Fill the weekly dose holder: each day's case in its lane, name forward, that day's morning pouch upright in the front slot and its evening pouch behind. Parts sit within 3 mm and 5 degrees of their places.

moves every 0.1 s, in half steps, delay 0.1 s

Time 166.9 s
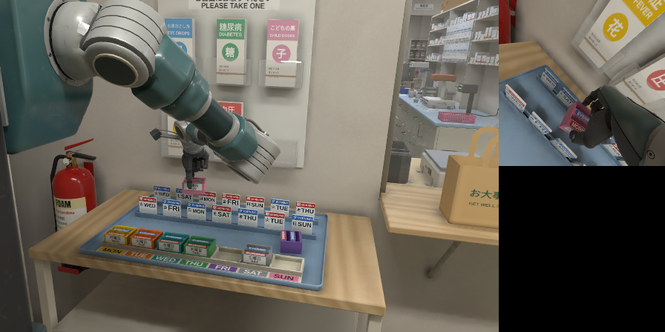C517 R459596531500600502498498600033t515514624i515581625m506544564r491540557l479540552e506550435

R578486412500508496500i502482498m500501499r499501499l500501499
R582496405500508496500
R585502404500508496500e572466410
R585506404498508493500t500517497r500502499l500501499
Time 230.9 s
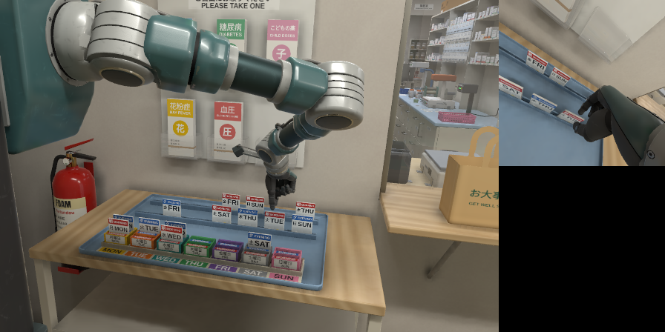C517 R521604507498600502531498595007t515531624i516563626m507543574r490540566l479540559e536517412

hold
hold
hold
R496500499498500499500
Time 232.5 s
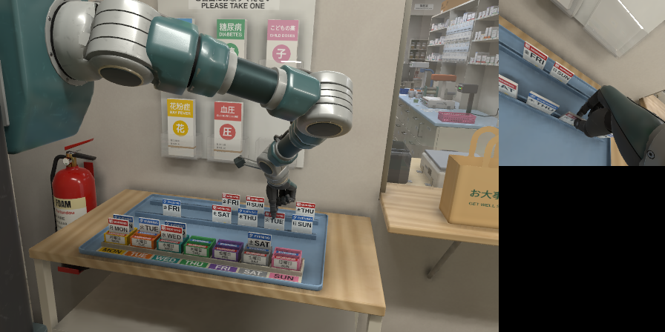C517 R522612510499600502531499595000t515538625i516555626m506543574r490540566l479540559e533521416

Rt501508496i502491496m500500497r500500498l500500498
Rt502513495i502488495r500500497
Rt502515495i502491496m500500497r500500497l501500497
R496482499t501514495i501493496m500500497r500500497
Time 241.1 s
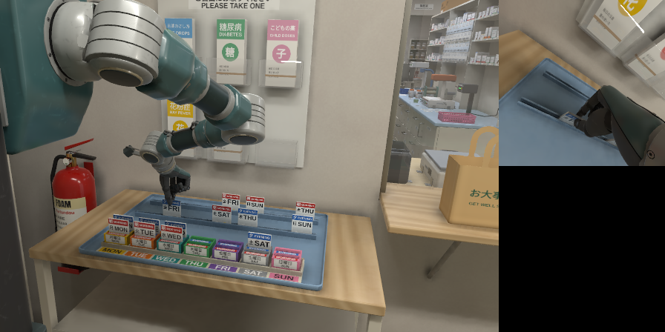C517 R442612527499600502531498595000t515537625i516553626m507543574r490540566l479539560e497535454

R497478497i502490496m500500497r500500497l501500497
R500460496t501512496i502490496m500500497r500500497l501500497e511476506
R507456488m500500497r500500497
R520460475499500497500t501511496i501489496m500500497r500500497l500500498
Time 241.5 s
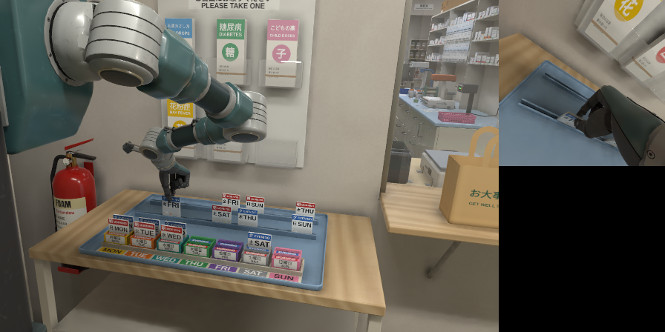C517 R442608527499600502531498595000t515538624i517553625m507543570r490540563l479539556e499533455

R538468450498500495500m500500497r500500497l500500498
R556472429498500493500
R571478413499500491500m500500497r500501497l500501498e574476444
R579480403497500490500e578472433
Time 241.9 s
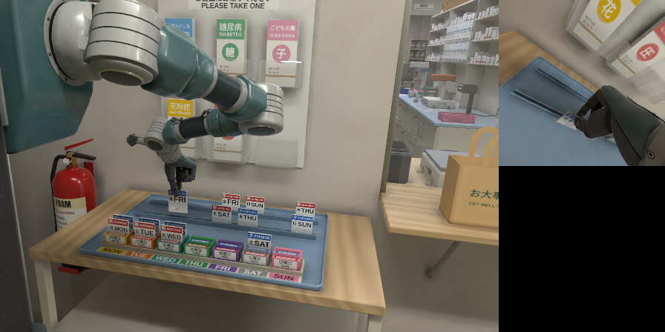C517 R450600518502600502531498595000t515538624i516553626m507544566r490540559l479539554e509529449

R582482400497500490500e575472424
R583486399497500490500m500501498r499501499l500501499e572472416
R583490399497500490500e566470409
R580494400497500490500e556470406
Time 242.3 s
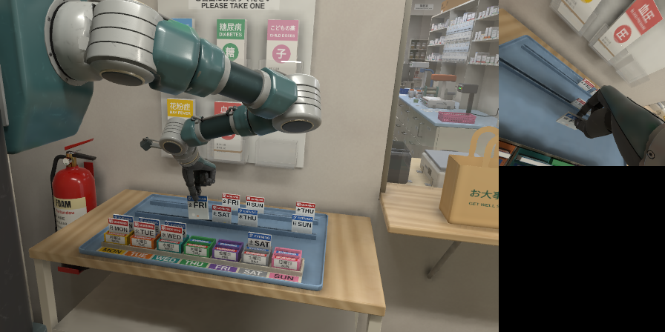C517 R470597494510600501531496595000t515538624i516553626m507544563r490541557l478541552e528521428

R573498408496500492500r500501499l500501499
R564500421496500492500
R546504445
R526508465499500497500
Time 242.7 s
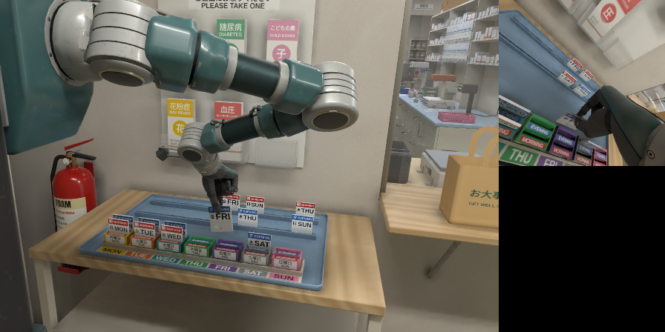C517 R486596475515599499530496595000t515538624i516553626m507545563r490542556l478542551e536516410

R511506483
hold
hold
hold
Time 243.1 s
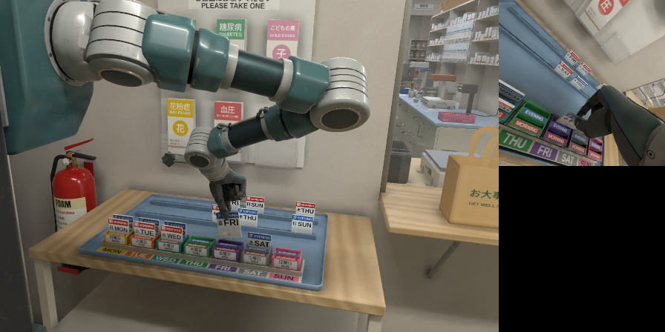C517 R488597472516599499530496595000t515538624i516553626m507545563r490542556l478542551e537516408

hold
hold
R498498499
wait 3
R499510497505500498500
R499520497511500498500
R499520497509500499500
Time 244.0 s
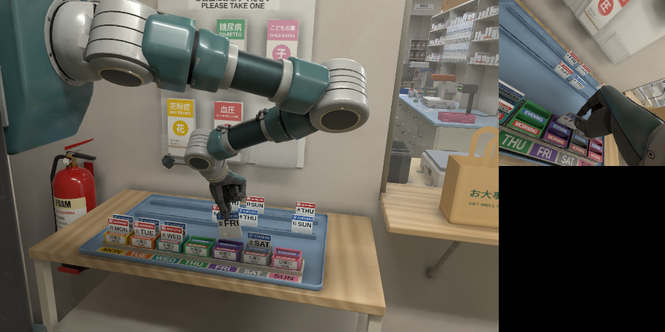C517 R489599473517599501530494595000t515538624i516553626m507545563r490542556l478542551e537516408

R499514497
R492508499
R487504501
R494504500502500507500
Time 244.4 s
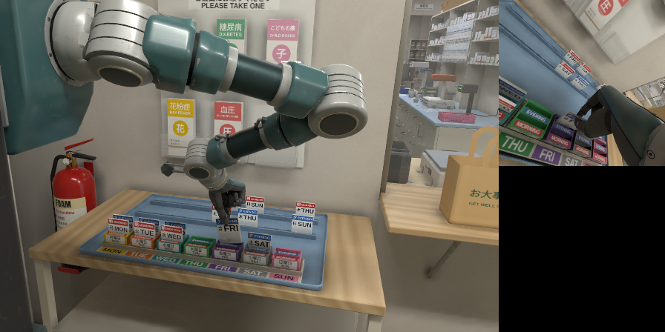C517 R488602473517599504530491595000t515538624i516553626m507545563r490542556l478542551e536519408

R505506498503500516500
R515514495504500518500
R517524494504500518500
R513530494503500514500t503511497r500501500
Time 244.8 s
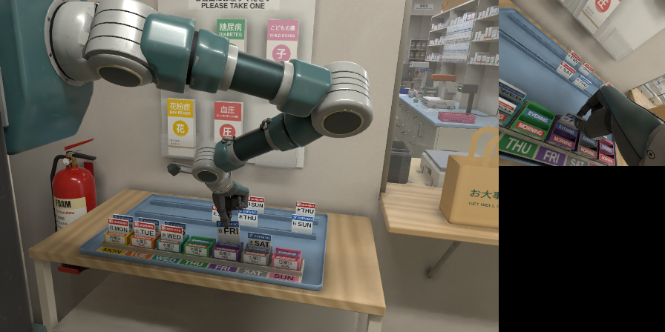C517 R489604473506600506531493595000t515538624i516553626m507545563r490542556l478542551e537517404

R508528496503500510500
R503516497502500505500
hold
hold
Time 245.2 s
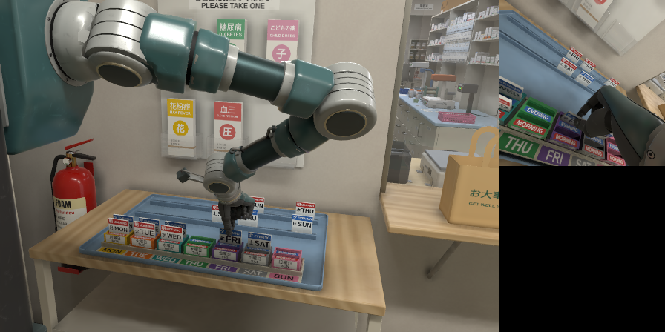C517 R491609472500600508531493595000t516538624i516553626m507545563r490543556l478542551e538517401

hold
R498500499t501505498i501494498
Rt499500500i500499500
Rt500499500i500501500
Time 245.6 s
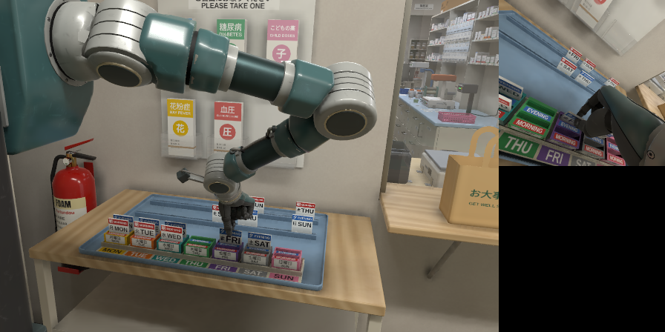C517 R491609472500600508532493595000t516537624i516554626m507545563r490543556l478542551e538517401

Rt500499500i500502500
R496496499t501498500i500502500
R496492499t501497500i500503500
R498482499t500496500i499505500m500500503r500498503l500499503
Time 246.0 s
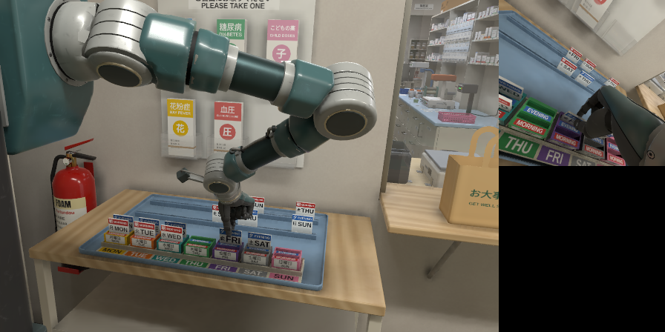C517 R491608472500600508532493595000t516535625i516556626m507545563r490543556l478542551e538517401

R498474499t499498500m500499504r500497504
R501472513m500499508r500500505l501498506e504482500
R505474532t500499500i500502500r500499503l500499503e502484511
R512482560497498501500t500498500i500502500m499501504r500500502l500500503
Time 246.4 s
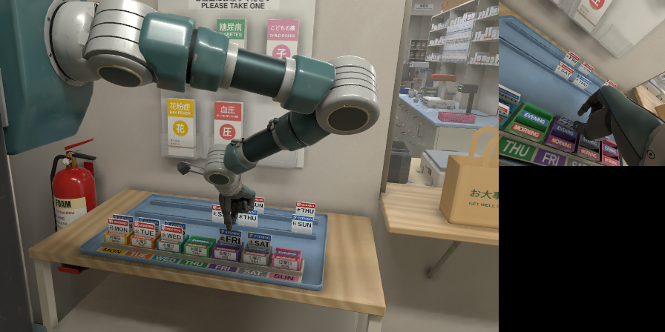C517 R492603475500600508532493595004t515533624i515561626m507543570r490541561l478540556e538514401

R517488585496498500500m499500502r500500502l500500502
R523492609496500500500m500500502r500500502
R526498619496500499500m500500502r500500502e480502576
R526504612496500499500m500500502r500500502l501500501e476502576
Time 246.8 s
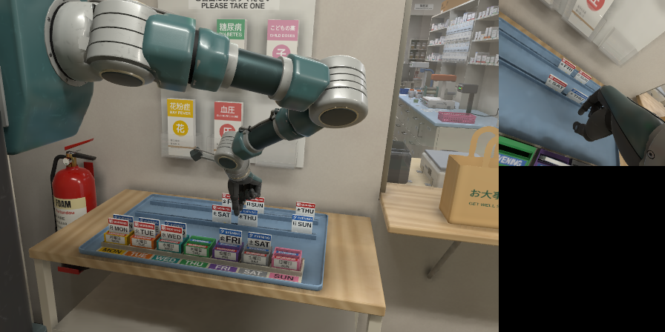C517 R496602494499600504531496595007t515531625i516562626m506544573r490541563l478540558e537515409

R523508598r500500502e476502566
R517514568498500499500
R509520540l500499501
R503514516500502500500
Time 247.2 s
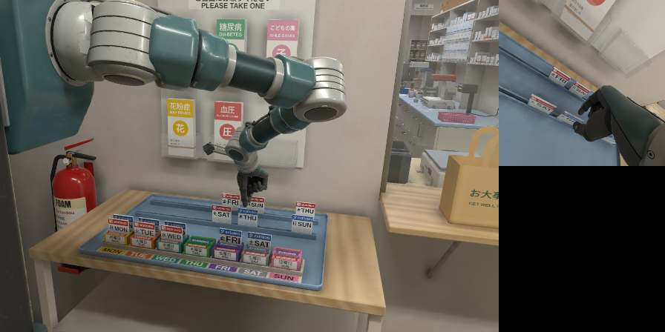C517 R501605513499600502530499595007t515531624i516562626m506544574r490541565l479540559e532515424

R499504504
hold
hold
R499512497
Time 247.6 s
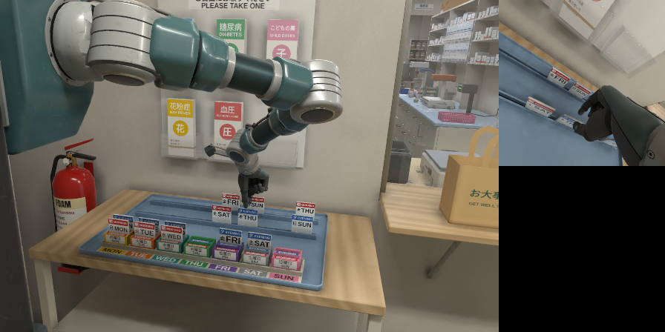C517 R501606514499600502531499595007t515531624i516562626m506544574r490541566l478539559e530517426

R498524499503498499500t500501500i500498500
R498528499t500502500
R499522497t500503500i500496500
R499512497t500505500i501493500
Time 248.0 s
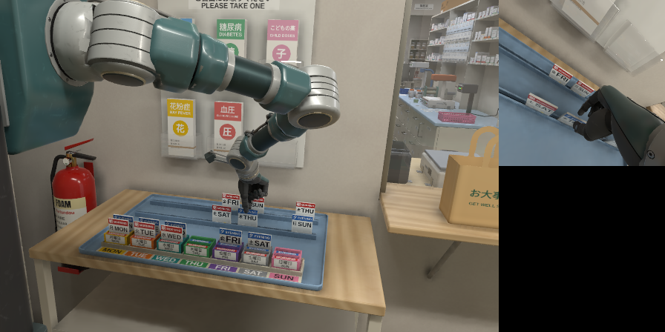C517 R502611514499600503531498595005t515532624i516561626m506544574r490541566l478539559e529519427

Rt500505500i501493500
Rt500505500i501493499
R496496499t500505500
R496480499t500503499i501495499
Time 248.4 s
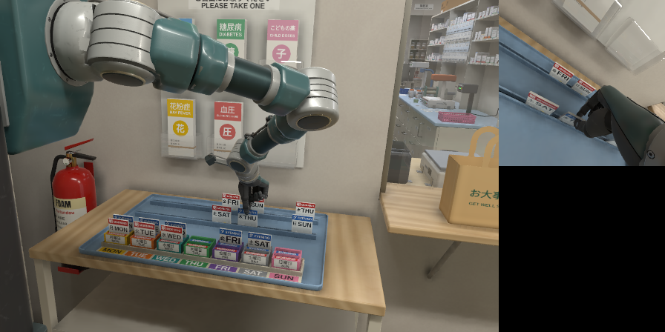C517 R502612514499600503531498595000t515537625i516554626m506544574r490541566l478539559e529520427

R497460497t500507497i501491497m500500498r500500499l501500499
R490450488t501511496i502486495m500500497r500500497l501500497
R479450475499500497500t501512496m500500497
R462452458498500493500t501513496m500500497r500500497l501500497e512478485
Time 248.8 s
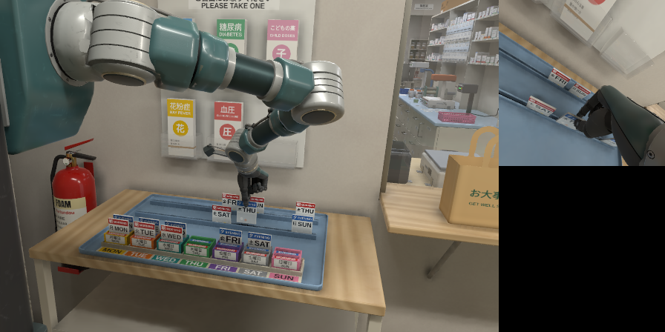C517 R500604513500600503531497595000t515537624i516552626m506544572r490541564l479539558e531517425

R447456442497500490500m500500497r500500497l501500497e512478485
R433460428497500490500m500500497
R426462417497500490500m500500497r500500497l500500498
R423466414495500490500
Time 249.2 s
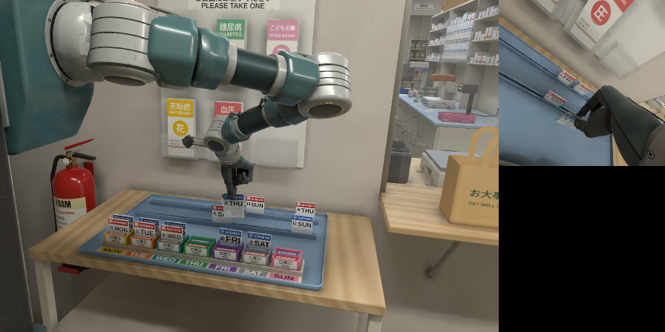C517 R487594497507600501531496595000t515538624i516552626m506544568r490540560l479539554e533514421

R425472414496500488500t502512496m500500497r500501497l500501498e493506512
R431482423495500490500e488512521
R440490433497500490500m500500497e484516526
R455502449m500501498r499501499l500501499
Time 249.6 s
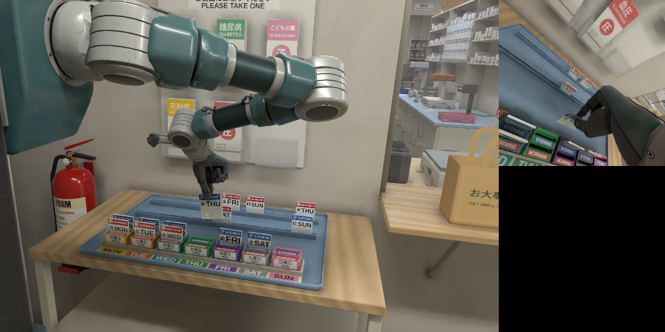C517 R473589481515599499530496595000t515537624i516552626m506544565r491541557l479540552e531516425

R471514468497500497500
R487536484
R496548494m500501499r500501499l500501499
R496532499
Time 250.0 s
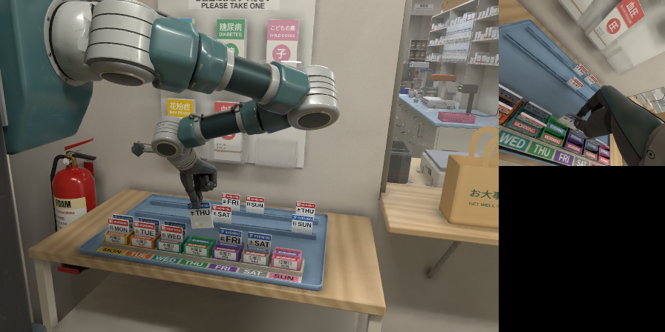C517 R470594477516599498530497595000t515537624i516552626m506545563r490542557l479541551e529520427

R498510499
hold
hold
R499508497507500498500
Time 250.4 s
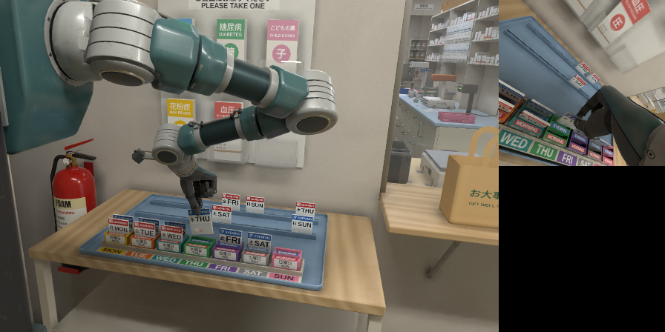C517 R470597477516599498530497595000t515537624i516552626m506546562r490542556l478542551e528522427

R501516498511500498500
R499518497
R497514497
R491508501
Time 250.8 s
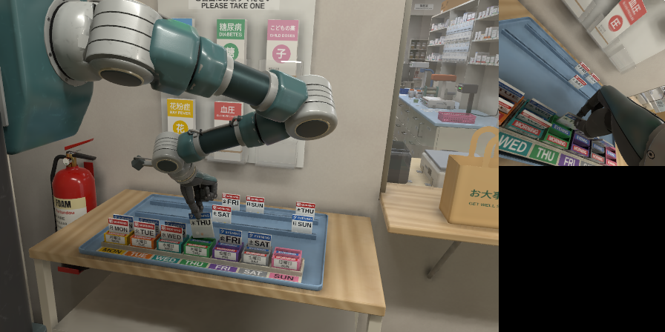C517 R470601477517599503531492595000t515537624i516552626m506546562r490542556l478542551e528524426

R487504501502500501500
R494504500504500508500e507494492
R506508496503500516500
R515516493504498518500
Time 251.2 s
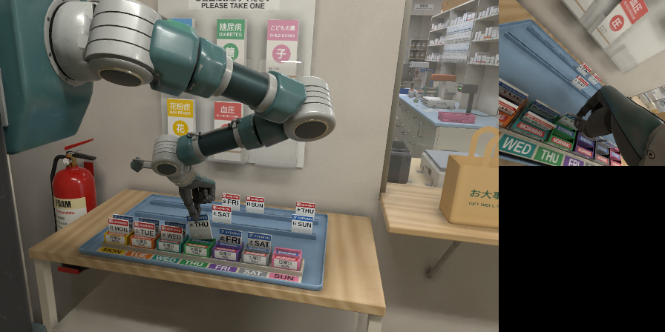C517 R469602477513599504531492595000t515537624i516552626m506546562r490542556l478542551e528525427

R517524494504500518500
R514528497503500514500
R509526499503500510500
R503516499
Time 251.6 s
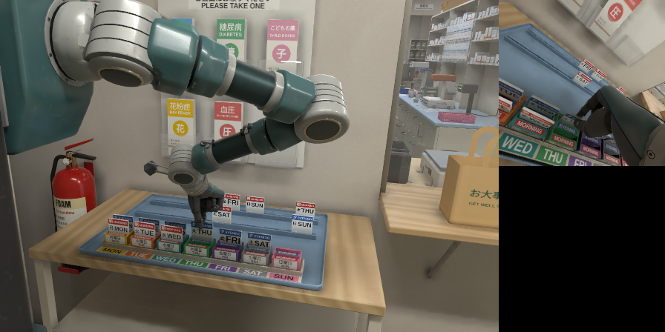C517 R473608477501600507531493595000t515537624i516552626m506546562r490542556l478542551e532524418

hold
hold
R499500497t501509497i501491497
Rt500503499i500497499
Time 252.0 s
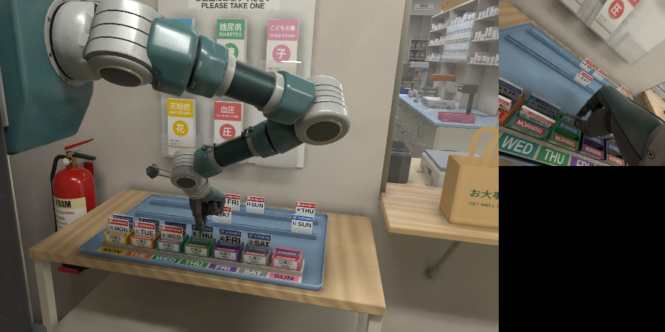C517 R473608477500600507531493595000t515537624i516552626m506546562r490542556l478542551e532524418

Rt500499500i500501500
Rt500499500
R497496497t500498500i500501500
R497490497t500498500i500502500
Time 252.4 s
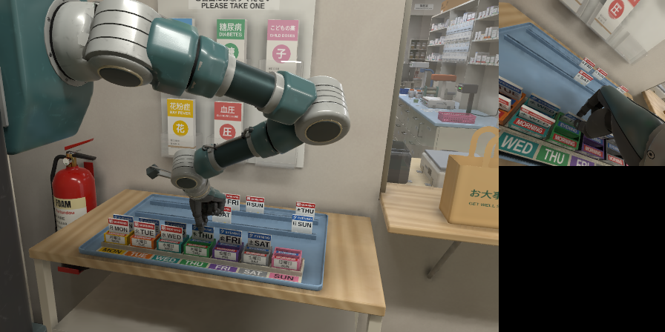C517 R473609476500600507531493595000t515536625i516554626m506546562r490542556l478542551e532524418

R497482497t500495500i499507500m500500502r500499501l500499501
R497478501t500496500m500498506r500497503
R499476515t500499500m500499504r500498506l501498505
R501476530m500499506l501499504e501480513
